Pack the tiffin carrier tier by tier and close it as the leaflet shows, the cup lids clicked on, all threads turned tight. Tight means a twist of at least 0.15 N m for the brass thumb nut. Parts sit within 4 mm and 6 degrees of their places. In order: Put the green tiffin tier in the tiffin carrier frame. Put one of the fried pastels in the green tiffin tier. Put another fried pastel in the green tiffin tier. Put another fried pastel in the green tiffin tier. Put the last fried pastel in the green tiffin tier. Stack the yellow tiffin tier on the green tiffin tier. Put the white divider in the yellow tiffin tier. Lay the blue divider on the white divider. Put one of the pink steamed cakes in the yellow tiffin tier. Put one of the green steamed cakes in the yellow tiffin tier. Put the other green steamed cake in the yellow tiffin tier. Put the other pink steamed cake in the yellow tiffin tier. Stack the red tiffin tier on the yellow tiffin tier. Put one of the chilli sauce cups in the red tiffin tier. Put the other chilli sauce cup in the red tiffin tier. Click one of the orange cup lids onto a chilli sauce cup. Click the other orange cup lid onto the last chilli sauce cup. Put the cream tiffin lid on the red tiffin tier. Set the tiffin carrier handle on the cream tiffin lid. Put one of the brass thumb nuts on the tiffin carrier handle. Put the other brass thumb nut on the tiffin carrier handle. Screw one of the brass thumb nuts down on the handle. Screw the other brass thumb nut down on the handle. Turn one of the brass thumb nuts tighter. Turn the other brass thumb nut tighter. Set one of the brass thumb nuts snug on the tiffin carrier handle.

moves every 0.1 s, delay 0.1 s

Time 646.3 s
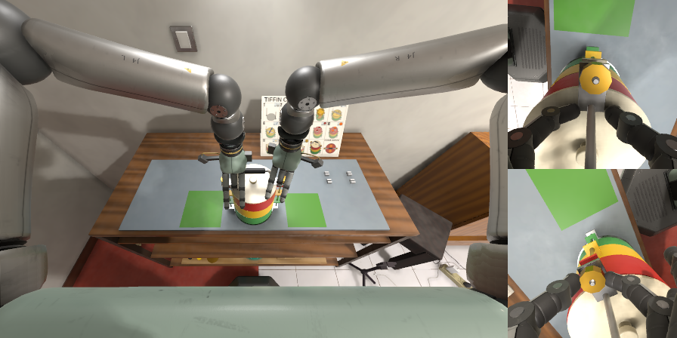C552 R522617333500600500463500407022t500480644i523578645m500519646r477586642e587519310 L483619331500600502499498600024t500522643i523399631m500480644r477400632e418517311 E500552

Rt500500499 Lt500509503m500491503r500498498
Rt500499500m500500499 Lt500510503m500489504
Rt500496500i500502499m500504500r500501499 Lt500511503m500488504
Rt500490500i500512494m500509500r500508495 Lt500513504m500486505r500498498
Rt500490500i500517491r500512491 Lt500514504m500485505
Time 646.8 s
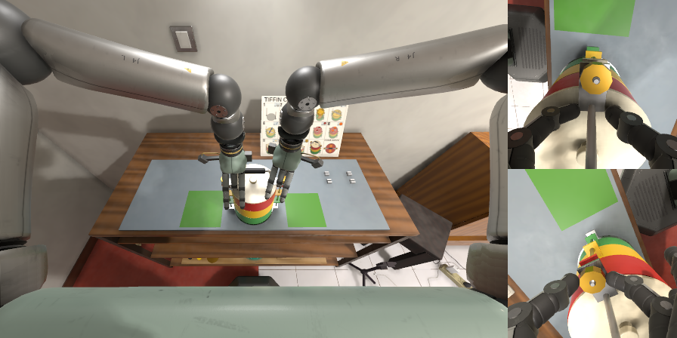C552 R522617333500600500463500407028t500477644i523579644m500522646r477587641e587520311 L483619331500600502499499600025t500522643i523398629m500480644r477399631e418517312 E500552

Rt500494500i500514492r500511492 Lt500515504m500483505
Ri500513491 Lt500516504m500482505
Ri500509493 Lt500517504m500481505
Ri500507494r500504497 Lt500517503m500479504
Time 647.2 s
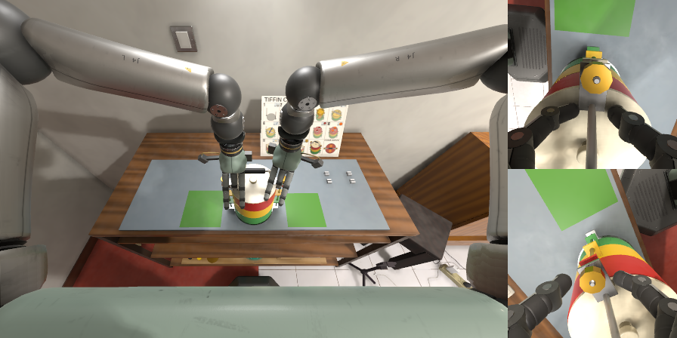C552 R522617333500600500462500407042t500470644i523597634m500529646r477597634e587520311 L484619331501600501499499600029t500525644i523397629m500479645r477399631e418517312 E500552

Rr500504496 Lt500516503m500479504
Ri500502498r500504496 Lt500515503m500478504
Ri500504497 Lm500478504
R500499500500494500500 L498506498
